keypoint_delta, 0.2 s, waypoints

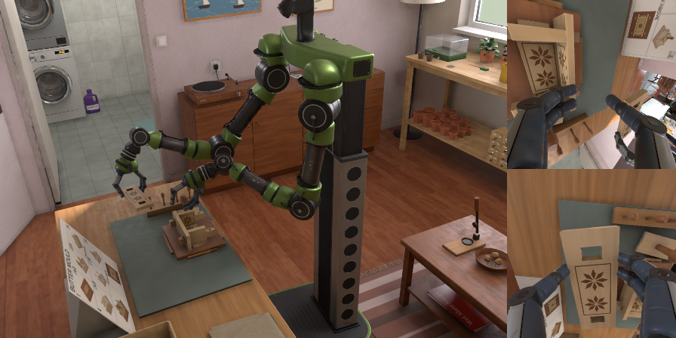R -553 968 1694, 0 100 -7, 83 3 56, 63, tips 0 -38 145, 12 42 146, -12 42 147. L -341 978 1595, -58 81 -12, -75 -59 -31, 40, tips 0 29 145, 12 -28 146, -12 -28 147. Base. Camera 1996, -2 47 88, 100 5 0

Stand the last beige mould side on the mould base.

R510442497522496486490500479t500531491i500474495m500473495 L517507543467427462449462443i500500500m500500500 B500500500
